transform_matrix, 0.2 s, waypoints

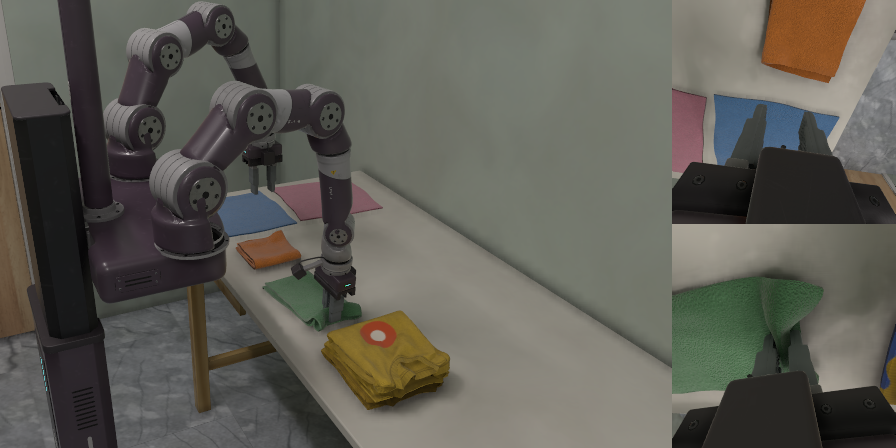R 400 -92 797, 0 10 -99, 9 -99 -10, 15. L 417 342 941, -1 0 -100, -100 -2 1, 38. Base. Camera -257 -1280 1648, 44 79 -42, 88 -47 3
right matrix: 0.996 0.087 0.004 0.400 0.086 -0.991 0.101 -0.092 0.013 -0.100 -0.995 0.797; gripper: 0.015
left matrix: 0.025 -1.000 -0.006 0.417 -1.000 -0.025 -0.002 0.342 0.001 0.006 -1.000 0.941; gripper: 0.038
base: 0.000 0.000 0.000

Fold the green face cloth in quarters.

right matrix: 0.996 0.087 -0.002 0.399 0.087 -0.991 0.106 -0.088 0.007 -0.106 -0.994 0.793; gripper: 0.009
left matrix: 0.025 -1.000 -0.006 0.417 -1.000 -0.025 -0.001 0.342 0.001 0.007 -1.000 0.940
